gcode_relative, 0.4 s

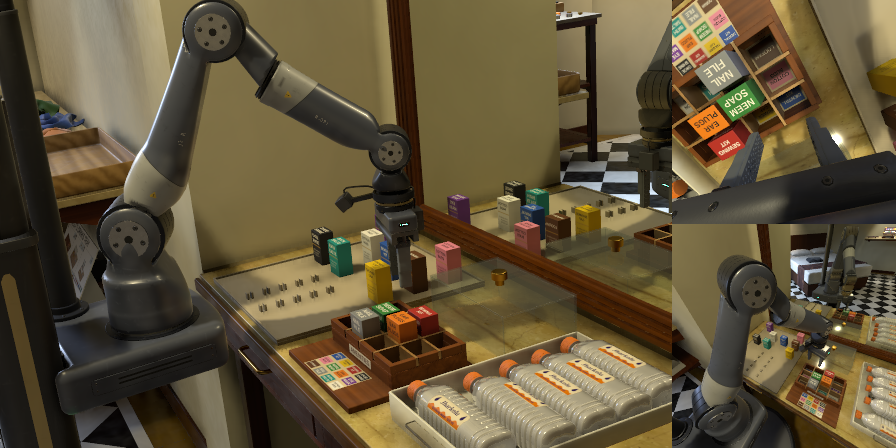R 445 -214 122, 0 0 -100, 30 95 0, 52. Base. Camera -308 -1479 700, 43 85 -31, 87 -48 -10

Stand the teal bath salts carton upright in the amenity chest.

G91 G1 X19.5 Y108.5 Z0.0 A0.1 B0.1 C-26.3 S52.9
